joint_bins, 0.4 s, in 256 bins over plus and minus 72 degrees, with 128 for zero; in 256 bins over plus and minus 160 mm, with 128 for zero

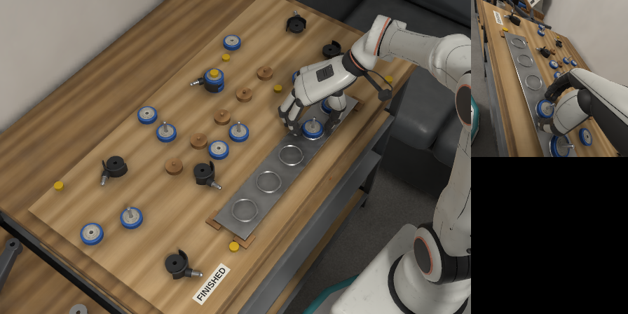R joints 34 7 119 26 68 -127, 497 -129 50, 0 0 -100, 66 75 0, 61, tips 21 25 177, 34 106 178, 9 108 178, -14 59 84, -31 57 76. Torso joints 378. Base. Camera 5 650 1190, 40 -41 -82, -72 -69 -1

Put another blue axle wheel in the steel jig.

127 124 124 123 134 134 112 128 128 128 128 128 128 128 127 128 128 128 134 128 128 131 128 128 128 128
